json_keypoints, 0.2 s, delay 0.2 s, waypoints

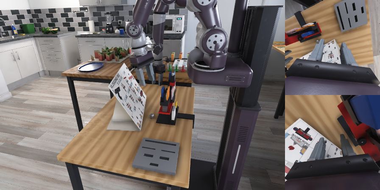R 337 -90 171, 0 0 -100, -90 44 0, 43. L 316 237 313, -19 -5 -98, 51 85 -14, 46. Base. Camera 119 974 607, 26 -86 -43, -96 -27 -3
{"right": {"points": [336.9, -89.8, 291.0, 365.1, -104.0, 171.0, 308.6, -75.9, 171.0]}, "left": {"points": [338.5, 242.8, 430.7, 332.9, 265.5, 308.4, 299.4, 209.1, 317.4]}, "base": [0.0, 0.0, 0.000]}

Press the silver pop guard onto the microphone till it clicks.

{"right": {"points": [337.8, 24.4, 259.9, 368.8, 21.2, 139.8, 306.2, 29.0, 140.0]}, "left": {"points": [333.4, 279.1, 430.4, 347.1, 309.9, 310.6, 320.1, 249.5, 310.2]}, "base": [-0.2, 0.1, 0.000]}
